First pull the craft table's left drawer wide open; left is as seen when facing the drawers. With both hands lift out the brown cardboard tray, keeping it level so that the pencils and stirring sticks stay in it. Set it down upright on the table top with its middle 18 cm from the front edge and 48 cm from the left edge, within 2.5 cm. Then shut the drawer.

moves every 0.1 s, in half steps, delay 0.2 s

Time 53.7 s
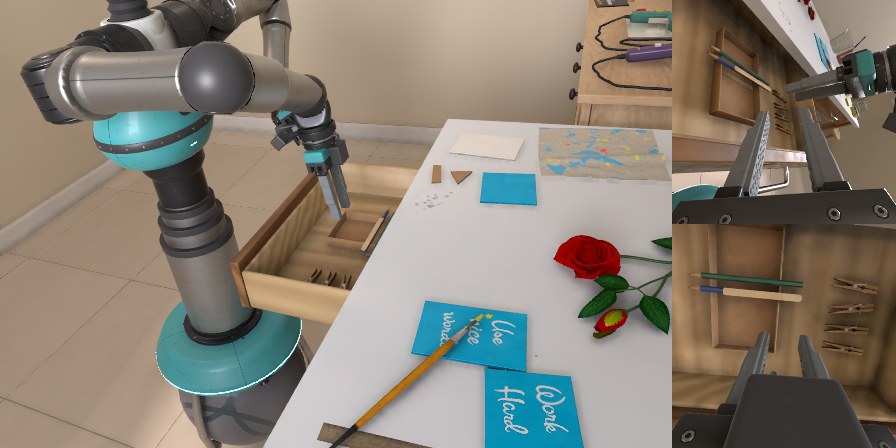C533 R487636463515599494462500408032e457548409 L479624498545531416475415455031e452554593

R508516503 L570518475528496483500
R508512503499500497500 L559520477531496487500
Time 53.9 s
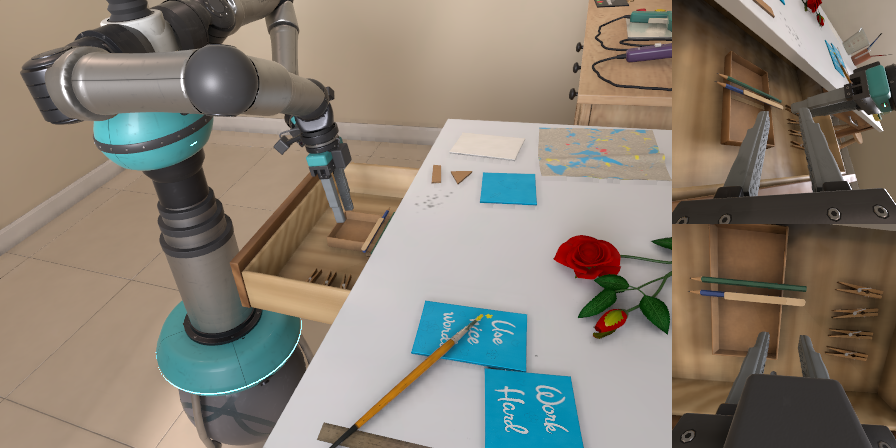C533 R488637464517598493461500408032e457549411 L489625495549536421469422446031e455557592

R506510502 L548522479534498489500
R503510502 L541524482536498490500
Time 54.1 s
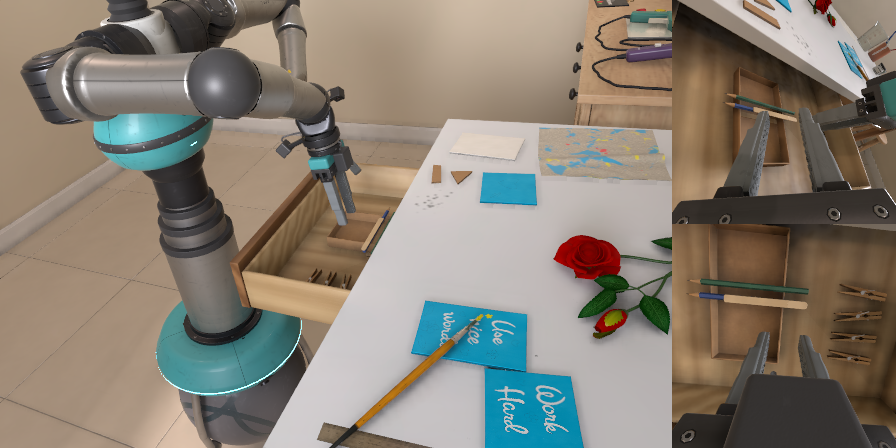C533 R489639464517598493461500408032e458550412 L496627492553541425465430437031e458561590

R503508502 L537524484536498493500
R504508501499500497500 L536526483536498493500
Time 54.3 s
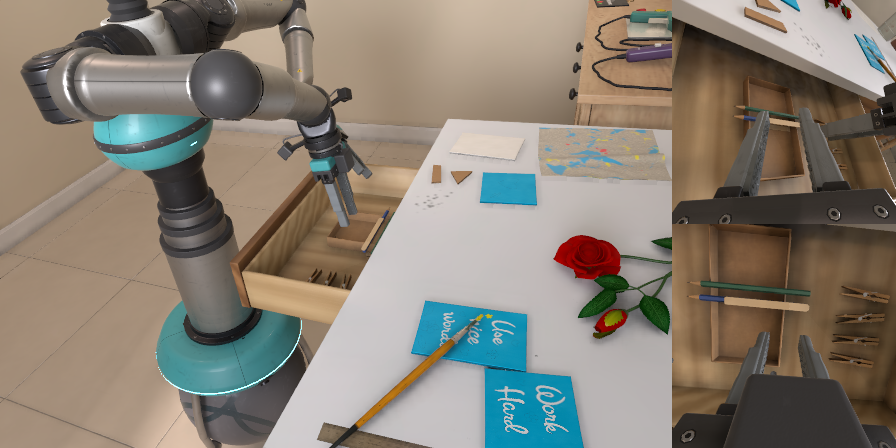C533 R490640464518598492461500408032e458551412 L502630489555548431463440429031e462564588

R503506499 L536526483536500493500e552520455
R500504500 L537526484536500493500
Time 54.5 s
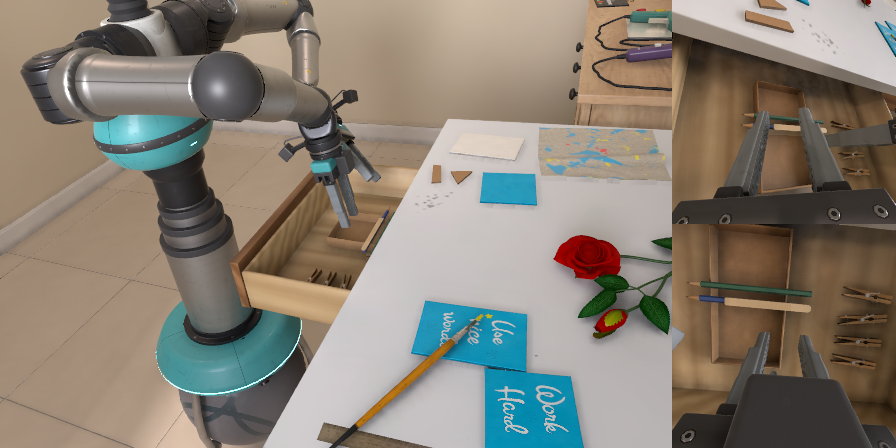C533 R490641464518598492461500408032e459552413 L505631488556554437463449423031e466567584

R502502501 L539524485536498493500
L537524484536498493500
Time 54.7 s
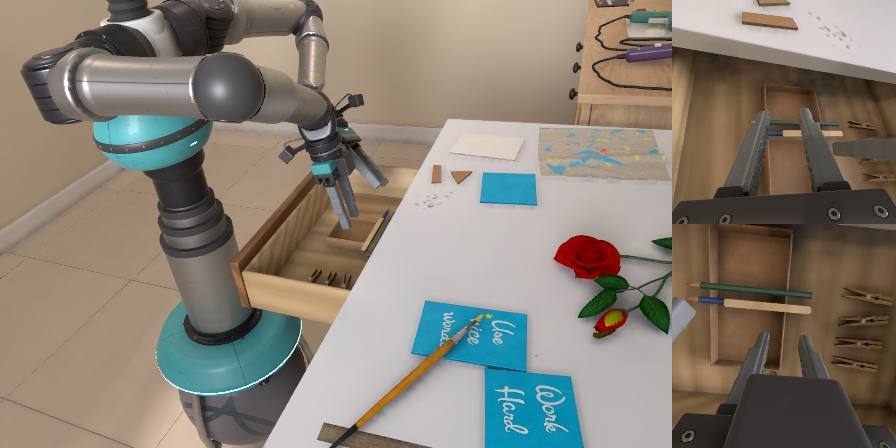C533 R490642464519598492461500408032e459552413 L509634486558560445461460417031e471569580

L536520483534498492500
L534518485532498492500
